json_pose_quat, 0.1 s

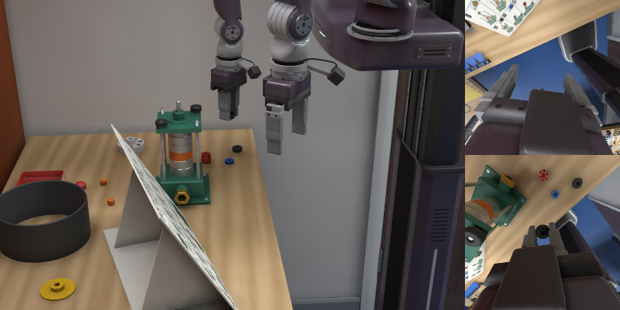R 342 -142 175, 1 0 -100, -62 -79 -1, 27. L 265 335 318, 0 0 -100, -57 -82 0, 94. Base. Camera 458 1505 855, -7 -90 -44, -100 8 -1
{"right": {"position": [0.342, -0.142, 0.175], "rotation": [0.003, -0.945, 0.327, -0.005], "gripper": 0.027}, "left": {"position": [0.265, 0.335, 0.318], "rotation": [0.001, -0.954, 0.299, 0.002], "gripper": 0.094}, "base": [0.000, 0.000, 0.000]}

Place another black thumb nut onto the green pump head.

{"right": {"position": [0.352, -0.140, 0.215], "rotation": [0.000, -0.967, 0.256, -0.002], "gripper": 0.001}, "left": {"position": [0.266, 0.335, 0.318], "rotation": [0.002, -0.954, 0.299, 0.002]}}
